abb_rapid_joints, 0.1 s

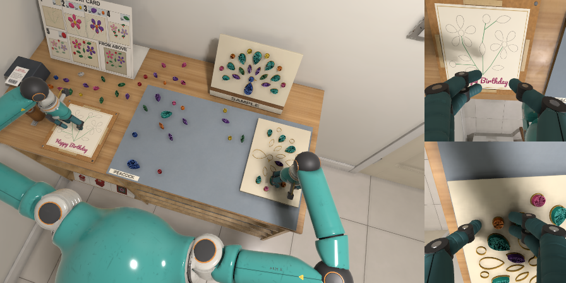R joints 109 116 -69 114 108 -90 -64, 422 -435 843, 0 0 -100, 0 100 0, 40, tips 0 -29 146, 12 27 146, -12 28 146. L joints 146 114 -89 121 -68 103 -51, 393 384 912, 1 0 -100, 0 -100 0, 40, tips 0 29 145, 12 -28 147, -12 -28 147. Torso joints 279. Base. Camera 102 -242 1812, 39 11 -92, 29 -96 1
T_ROB_R: MoveAbsJ [108.9,115.5,-69.0,114.0,108.0,-89.5,-63.9], vmax, fine, tool0;
T_ROB_R: g_MoveTo 40.0;
T_ROB_R: Set_thumb [0.0,-29.5,145.9];
T_ROB_R: Set_index [11.5,27.4,146.2];
T_ROB_R: Set_middle [-11.5,27.9,146.1];
T_ROB_L: MoveAbsJ [145.6,114.0,-88.5,120.6,-68.0,102.9,-51.1], vmax, fine, tool0;
T_ROB_L: g_MoveTo 40.0;
T_ROB_L: Set_thumb [0.0,29.3,145.4];
T_ROB_L: Set_index [11.5,-27.8,146.8];
T_ROB_L: Set_middle [-11.5,-27.8,146.8];
Set_torso [278.6];
Set_base [0.0,0.0,0.0];

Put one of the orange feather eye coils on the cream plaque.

T_ROB_R: MoveAbsJ [109.4,115.5,-68.1,113.7,108.4,-90.7,-63.8], vmax, fine, tool0;
T_ROB_R: g_MoveTo 43.3;
T_ROB_R: Set_thumb [0.0,-29.4,145.8];
T_ROB_R: Set_index [11.5,31.0,147.1];
T_ROB_R: Set_middle [-11.5,30.3,146.2];
T_ROB_L: Set_thumb [0.0,29.6,145.7];
T_ROB_L: Set_index [11.5,-27.8,146.9];
T_ROB_L: Set_middle [-11.5,-27.8,146.9];
Set_base [-0.1,0.0,0.0];
